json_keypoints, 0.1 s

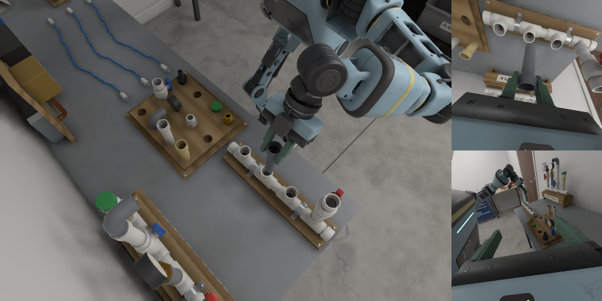R 392 -231 1147, 20 96 -18, 98 -21 -1, 110. L 522 419 1067, 46 5 -89, -9 100 0, 33. Base. Camera 754 592 1637, -24 -38 -89, -79 61 -5
{"right": {"points": [368.1, -346.3, 1168.6, 328.6, -217.3, 1147.7, 455.8, -244.0, 1147.0]}, "left": {"points": [466.7, 413.0, 1172.9, 519.6, 444.8, 1066.7, 524.6, 392.2, 1066.6]}, "base": [0.0, 0.0, 0.000]}

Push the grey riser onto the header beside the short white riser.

{"right": {"points": [368.2, -346.2, 1168.6, 328.7, -217.3, 1147.6, 455.9, -244.0, 1146.9]}, "left": {"points": [459.3, 461.9, 1162.7, 513.7, 477.9, 1056.5, 515.7, 457.4, 1056.4]}, "base": [-0.1, 0.2, 0.000]}
